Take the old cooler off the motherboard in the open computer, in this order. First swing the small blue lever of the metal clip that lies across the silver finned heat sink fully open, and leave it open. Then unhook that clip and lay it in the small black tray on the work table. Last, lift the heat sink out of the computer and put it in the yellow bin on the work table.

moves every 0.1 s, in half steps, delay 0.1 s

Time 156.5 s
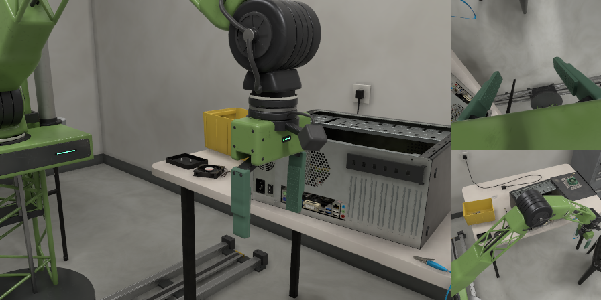C516 R514564386500600500429500429104e441438450

hold
R500484500
R500460500
R498440501
R500430500
R500436500
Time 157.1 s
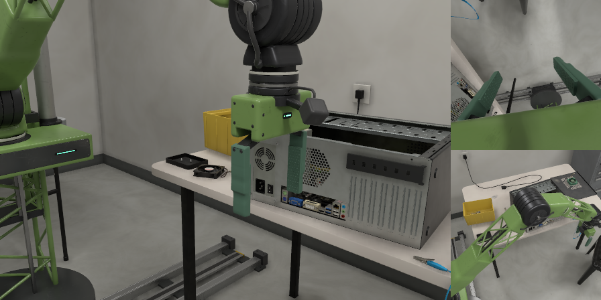C516 R514555386500600500429500429104e439435451

R500452500
R502472499
hold
hold
hold
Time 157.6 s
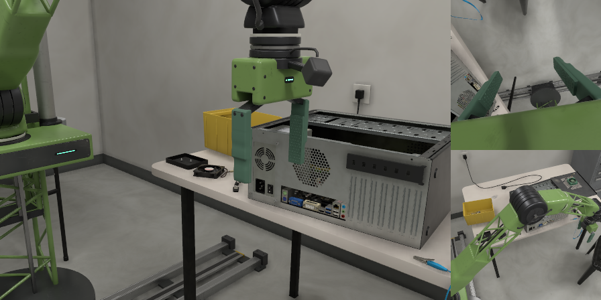C516 R515545386500600500429500429104e436430454

hold
B500503505
B500509519
B500518536
B501526551
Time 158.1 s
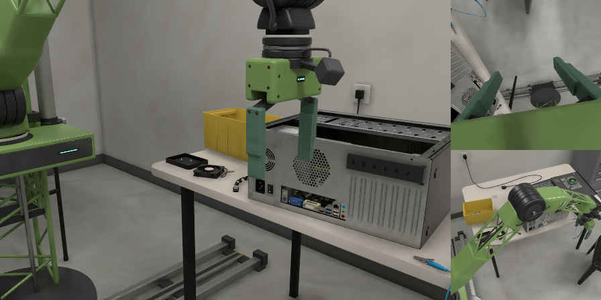C516 R522546395500600500432500427104e439430457

B502531560
R500500500 B503533564
B504530560
B505525551
B504518537
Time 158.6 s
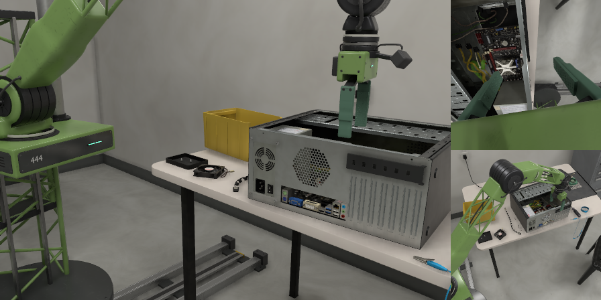C516 R564546454500600500450500414104e468430495

B502509519
hold
hold
hold
hold
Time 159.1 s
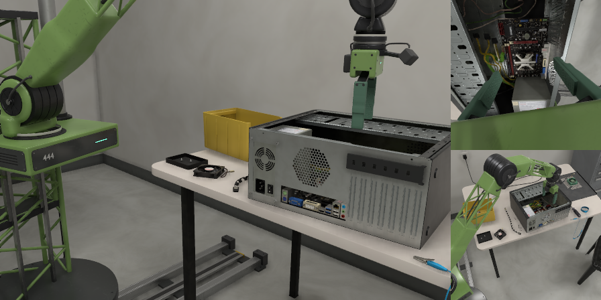C516 R571545467500600500454500411104e476430507

hold
hold
R510506507506504508497
R518514514512508516494
R515534514513512522500
R504544512516512526497
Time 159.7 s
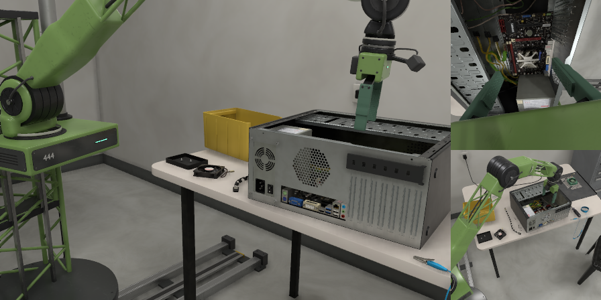C516 R573548469492600506450501413098e480435506

R500558510518512526500
R496568508518514526497
R495574506517514524500
R495578506517512524500
R495566506514510520500
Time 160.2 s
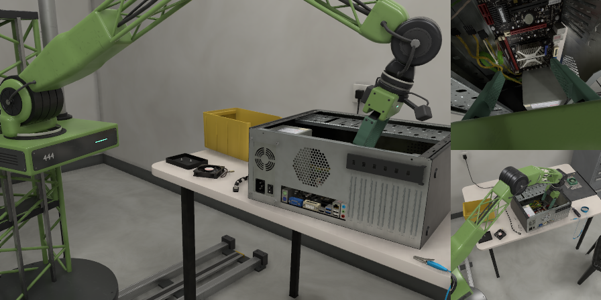C516 R573565471470593523440501420092e493456499

R496548505509508513500
R500522503
R500510500501500502497
R498498501
hold
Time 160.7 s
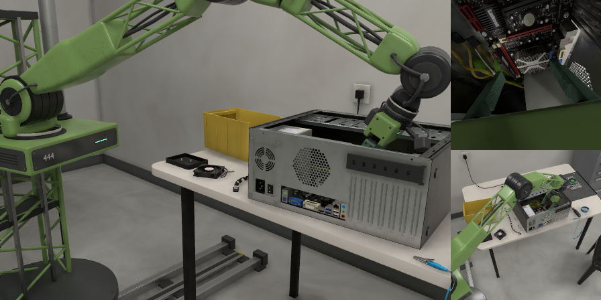C516 R572574472464588530436500423089e499469495

hold
hold
hold
R497522490
R495544479500502500500
R494550482
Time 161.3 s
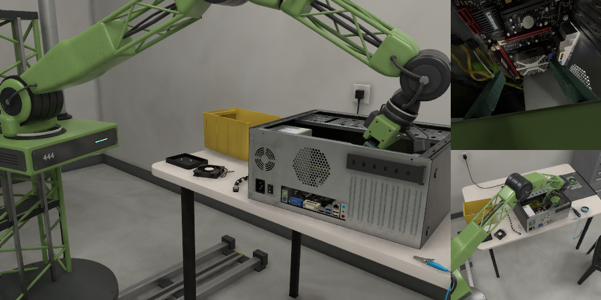C516 R572577471464588530436500423089e499470495

R495540493
R496532501
R495528503
R493520505
R492516506
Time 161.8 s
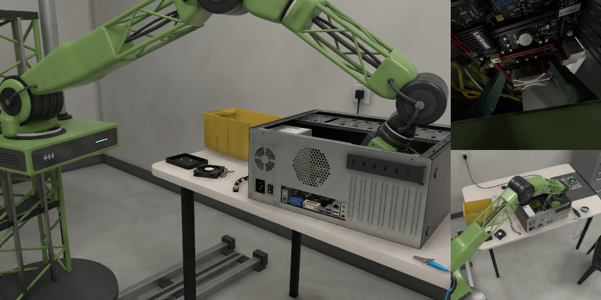C516 R570587470464588530436500423089e501475492

R493506505
R498494504
R500488503
R497486502
R495482503
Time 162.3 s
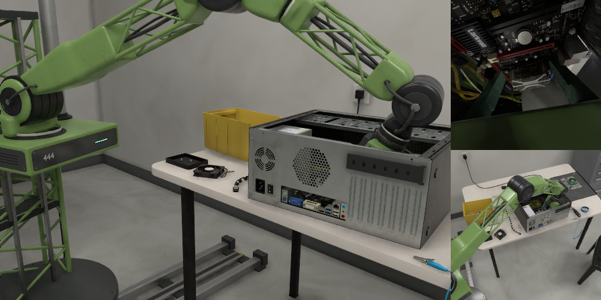C516 R569587470465589530436500423089e500474493

R493482505
R491482509
R490484510
R485486513
R482490516
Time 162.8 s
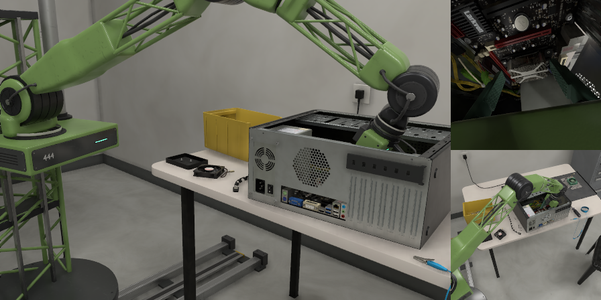C516 R567582472464588530436500423089e499469494

R480494517
R480502517501500502500
R483508514
R488510511
R495508506
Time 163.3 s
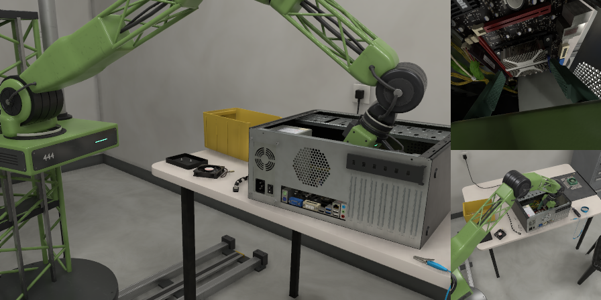C516 R562582476463588530436500423089e496463496

R498504501498500497507
R500500497491500487500
R501498494485500479512
R497498492482500478500
R497498492483500480500
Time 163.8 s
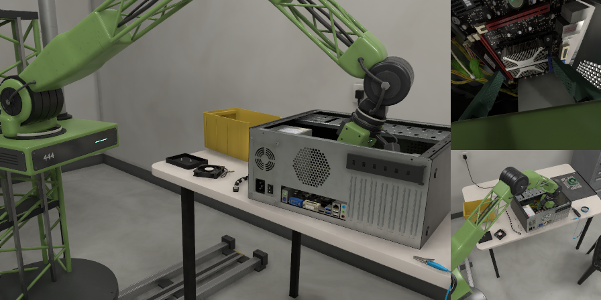C516 R562581476472593522436500423100e494457499

R499496496491500487500
hold
R500502497499502498500
hold
hold
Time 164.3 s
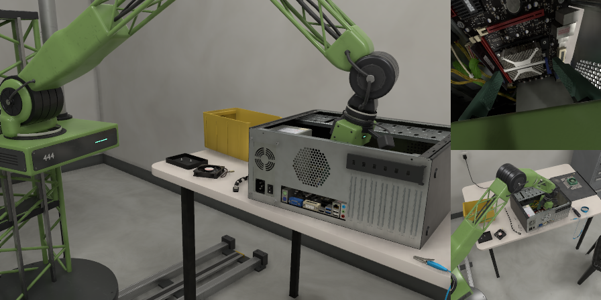C516 R561581475480597517436500424100e490450501

hold
hold
R500508503500498500500
R498518504
R500518503
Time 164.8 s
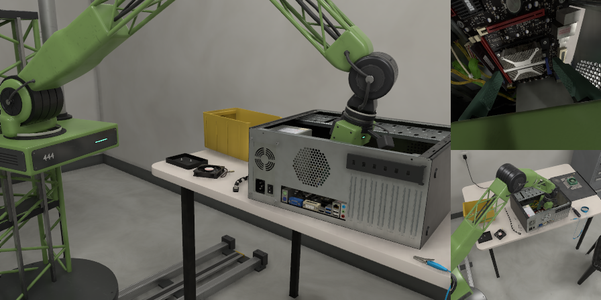C516 R561582476480597517436500423100e490450501

R500514500
R500510500
hold
hold
R500500500500500500480
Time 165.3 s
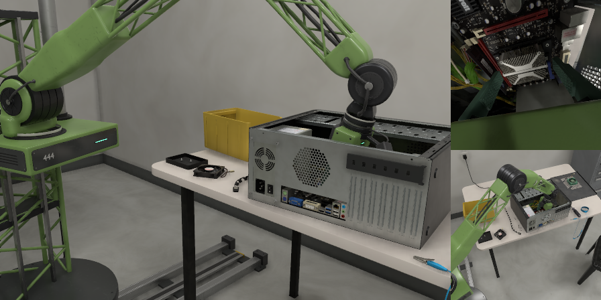C516 R561585476480597517436500423100e491452501

R500500500
hold
hold
hold
hold
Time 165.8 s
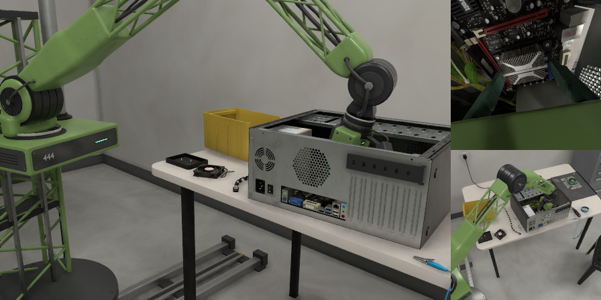C516 R561585476480597517436500423089e491452501

hold
hold
hold
R500488500
R500476500
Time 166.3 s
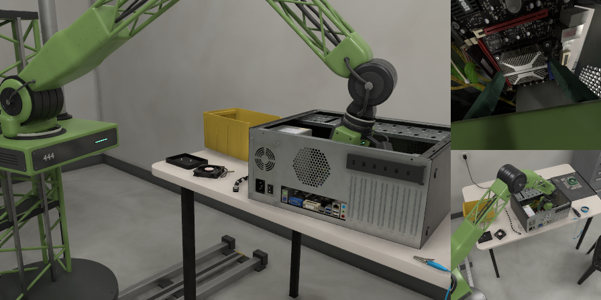C516 R561585476480597517436500423089e491452501

R500460500
R500450500
R500430500
R500416500
R500410500
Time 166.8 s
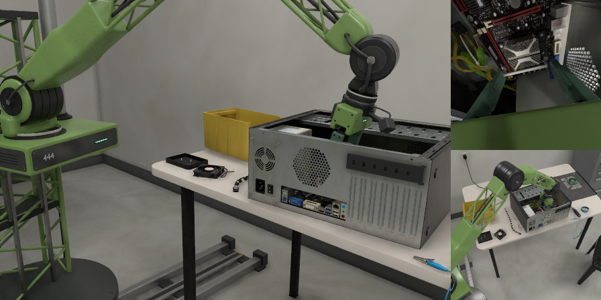C516 R561570476480597517436500423089e487445502

R498406501
R500406500
R500412500
R500432500
R500450500
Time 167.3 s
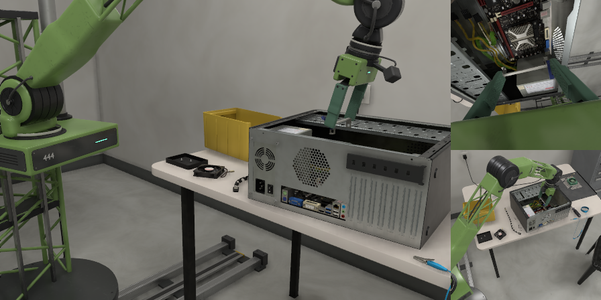C516 R561546476480597517436500423089e479434506

R500476500
hold
hold
hold
B500499501
B498494507
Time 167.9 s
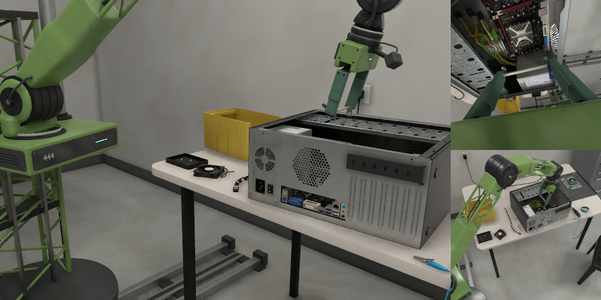C516 R561541476480597517436500423089e477432506

B495485520
B492474535
B488464548
B483456558
R499498498 B478451566
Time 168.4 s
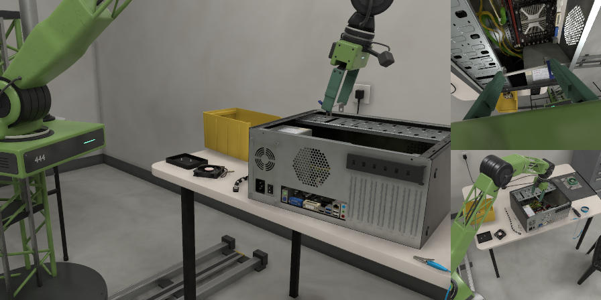C516 R561541493478597514446500416089e475432512

B475449571
B473449572
B470453570
B469458565
B472465557
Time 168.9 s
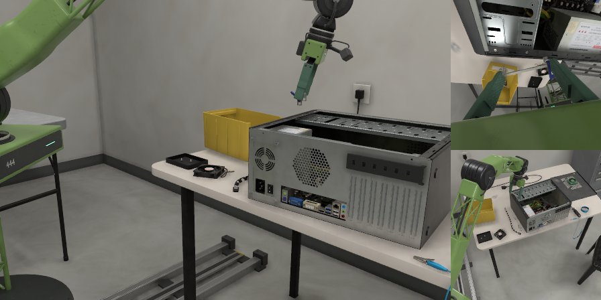C516 R547541533475597508470500405089e460432528

B477473546
B483481533
B489490520
hold
hold
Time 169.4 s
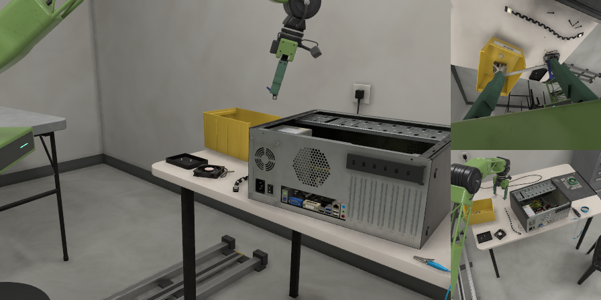C516 R534541554475597504483500401089e446432538

hold
hold
hold
hold
R468514503500488500500
R436528506500476500500
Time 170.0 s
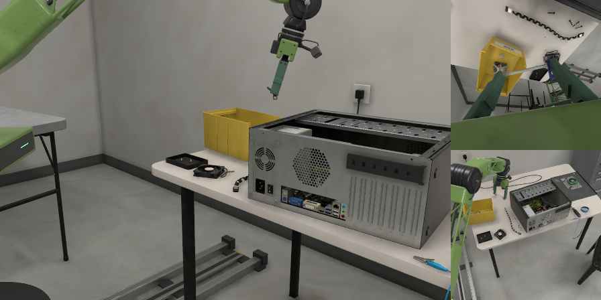C516 R535541553474597505483500401089e447432538

R414536510500468500500
R409542510500464500500
R405542511500464500500
R404542509498464501500
R406544510498462501500
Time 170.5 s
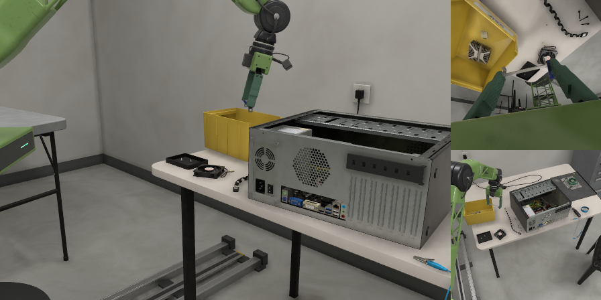C516 R513551556475597497512500401089e436422542

R409542510500462500500
R415538509500464500500
R421538509500464500500
R430536508498462501500
R436534506500464503500
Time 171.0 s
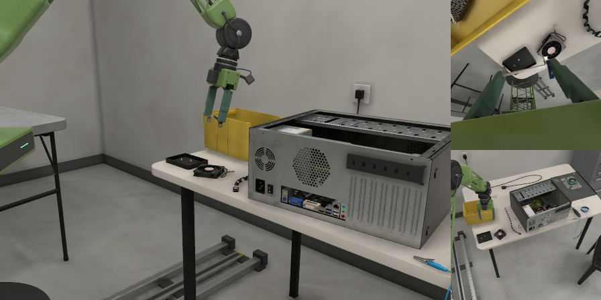C516 R489563558478597488546500411089e428415548

R439540507501470502500
R439544507500476500500
R449544507500482500500
R465542505500486500500
R483526500500492500500
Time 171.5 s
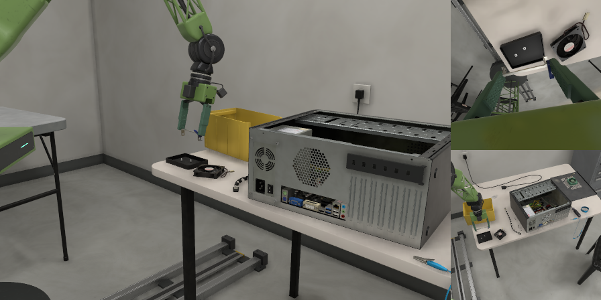C516 R472574560481597482568500427089e425415554

hold
hold
hold
hold
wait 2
R505524497
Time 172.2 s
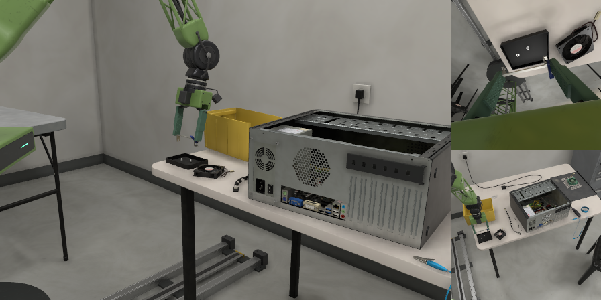C516 R470577560482597482571500429089e426416555

R508546494
R508552494
R502540496
R502530499
R502522499
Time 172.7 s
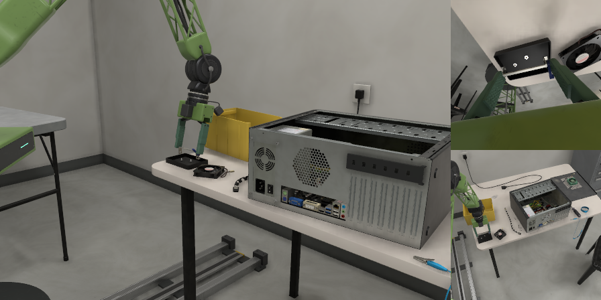C516 R471588559482597482571500429089e433422556

R500514500
R500512500500500500510
R500508500
hold
hold
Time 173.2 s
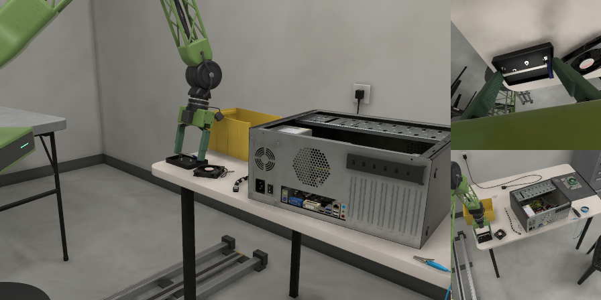C516 R471591559482597482571500429099e436425557

hold
hold
R502484503
R507466507
R509444509500506500500
R509426506500512500500
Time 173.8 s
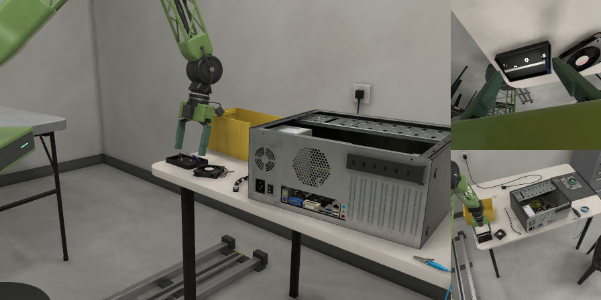C516 R472586559482597482570500429099e434423557

R512410496502518499500
R518404484500524497500
R531408471499528498500
R541418461500530500500
R553434447500530500500
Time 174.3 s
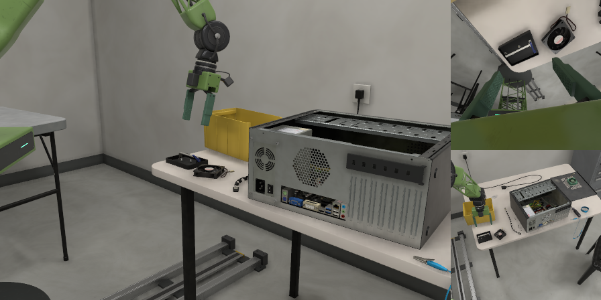C516 R478562556480597486554499416099e422411549

R562446439500532497500
R569462434500532497500
R572474429499528498497
R574484428499526498500
R574488428499524498500
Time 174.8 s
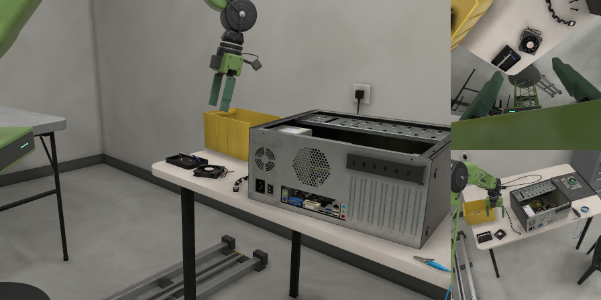C516 R496550538478597492528499404096e424410536

R576490427499524498500
R576492427500524497500
R573492426500524497500
R576492427499524498500
R577494428499524498500
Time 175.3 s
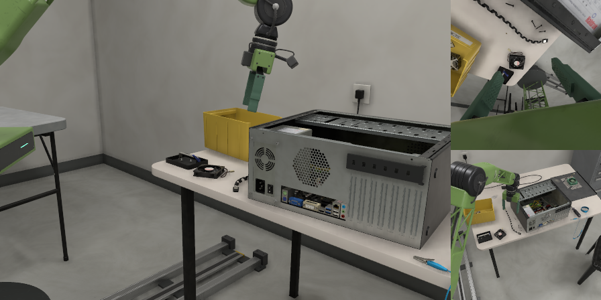C516 R517547518478598498505499400096e434418523

R574492428500524497500
R573492426500524497500
R574492428499524498500
R576498427499524498500
R576504427499526496500
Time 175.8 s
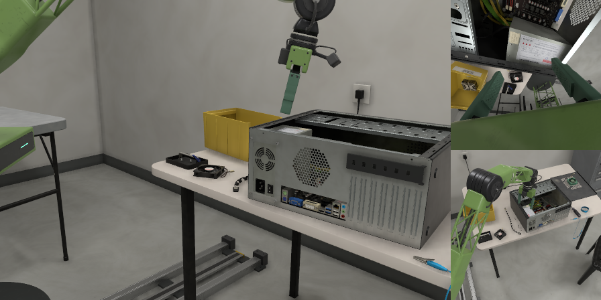C516 R537545499479598502481498402096e446431510

R574516428499530496500
R572530432500532497500
R568552440500534497500
R556568448499534496497
R542584463499530496500
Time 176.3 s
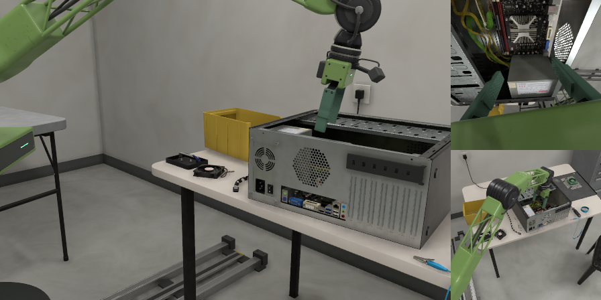C516 R557553480483598508453499412096e459451497

R527592476499528498500
R515582490499522498500
R505558497500514497500
R500528500500508497500
R500512500
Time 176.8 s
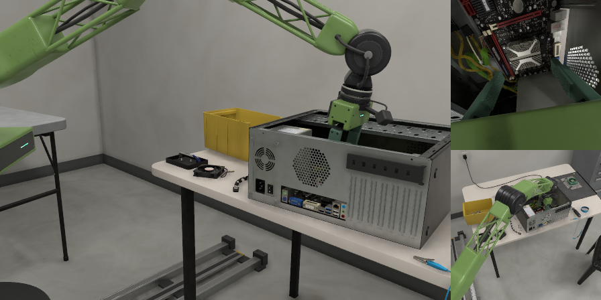C516 R562572476487598511436500423093e466465491

hold
hold
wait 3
R500526500
R501552502498498501500
R501560502
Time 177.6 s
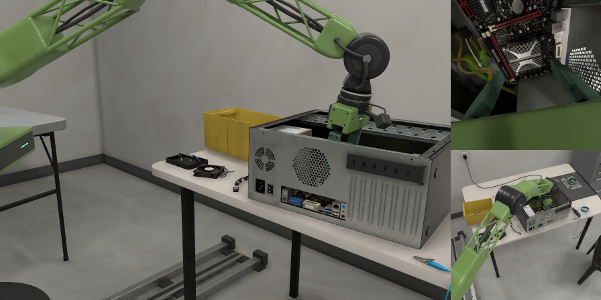C516 R562575476487599511436500423093e467466491

R500548500
R499536498
R500530500
R500514500
hold
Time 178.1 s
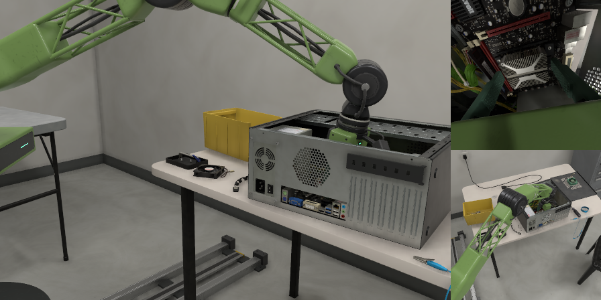C516 R562588476486599510436499423093e470472491

R500500500500500500467
hold
hold
hold
hold
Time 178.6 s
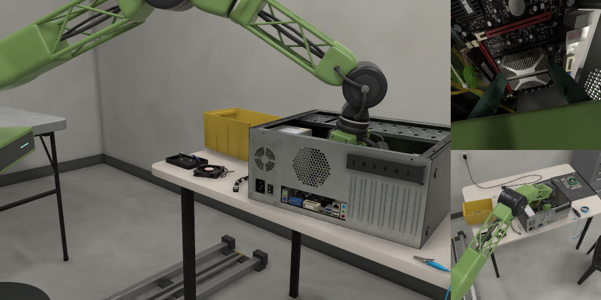C516 R562588476486599510436499423076e470473491

hold
hold
hold
R500486500
R500470500
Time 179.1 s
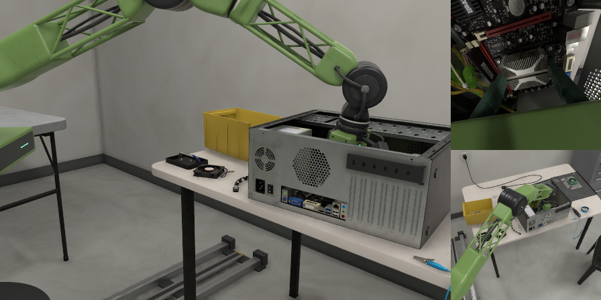C516 R562588476486599510436499423076e470473491

R500448500
R500434500
R497414507500502500500
R495400513500504500500
R488396528501506502500
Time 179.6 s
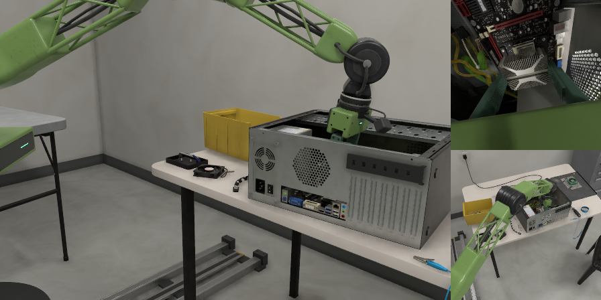C516 R562573476487599511436500423076e466465492

R482404540501506502500
R474416557500504500500
R469430571500504500500
R465448586500506500500
R462464591
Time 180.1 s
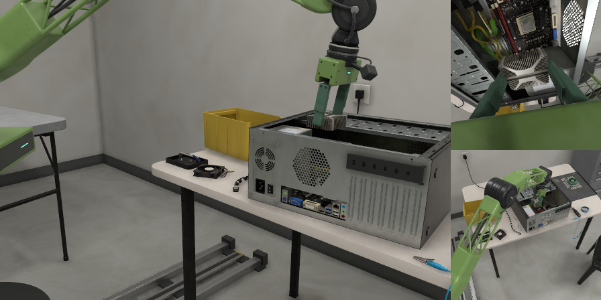C516 R556549489487599511432500426076e457447500

R459478598501504502500
R459490598501504502500
R457496599500504500500
R457498599500504500500
R457500599501504502500
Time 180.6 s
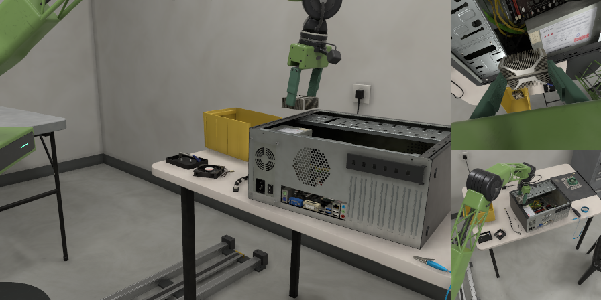C516 R545544516488599512429500429076e448433515

R459500598
R457498599500504500500
R457498599500504500500
R457500599500504500500
R459502598
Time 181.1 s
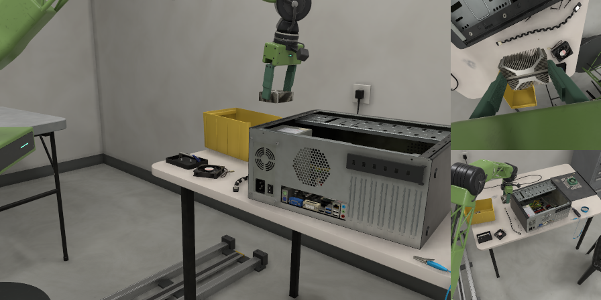C516 R533544543488599512427499432076e440424530

R457498599503504500500
R457500599
R457502599500504500500
R457502599500504500500
R459508598500504500500
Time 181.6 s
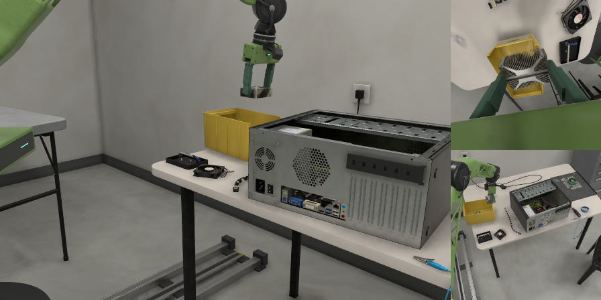C516 R521545570489599513424500435076e433419544

R459516598501506502500
R459528595
R462538585500504500500
R476546559
R486544529500502500500
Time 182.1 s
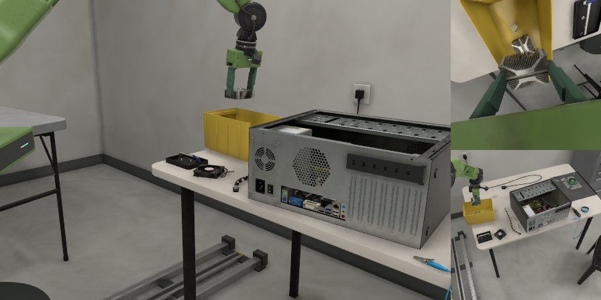C516 R510551596489599513422499438076e429419559

R496528508
R500508503
hold
hold
hold
hold
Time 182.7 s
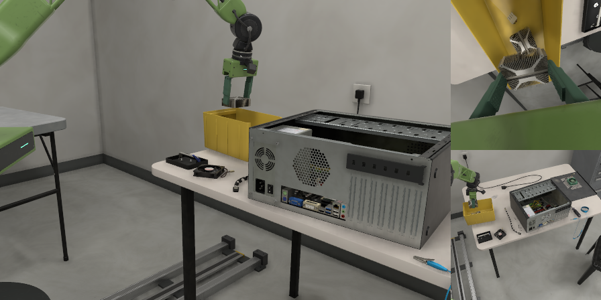C516 R508557600489599513421499439076e431421562

hold
R499528498502498499500
R497560500502496499500
R497584500
R497586500
R499576498
